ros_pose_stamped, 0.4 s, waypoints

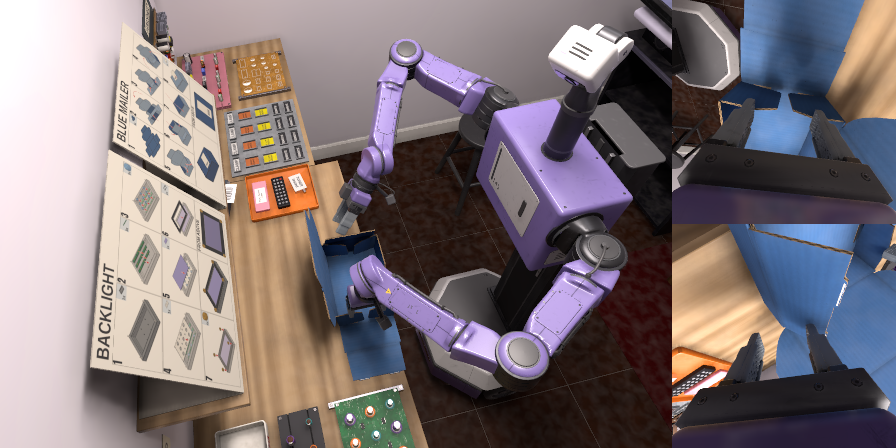R 541 -119 128, 59 31 -74, 5 91 42, 57. L 531 125 84, 1 -11 -99, 100 -3 1, 74. Base. Camera 661 615 1184, -8 -57 -82, -97 23 -6
right_pose: {position: {x: 0.5407, y: -0.1190, z: 0.1279}, orientation: {x: 0.089, y: 0.929, z: 0.195, w: 0.301}}
right_gripper: {position: 0.0565}
left_pose: {position: {x: 0.5314, y: 0.1254, z: 0.0837}, orientation: {x: 0.716, y: 0.696, z: -0.033, w: 0.042}}
left_gripper: {position: 0.0739}
base: {forward: 0.0000, left: 0.0000, turn_left: 0.000}

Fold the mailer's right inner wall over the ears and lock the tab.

right_pose: {position: {x: 0.5426, y: -0.0931, z: 0.0895}, orientation: {x: 0.073, y: 0.938, z: 0.159, w: 0.300}}
right_gripper: {position: 0.0568}
left_pose: {position: {x: 0.5323, y: 0.1265, z: 0.0756}, orientation: {x: 0.715, y: 0.697, z: -0.037, w: 0.036}}
left_gripper: {position: 0.0745}
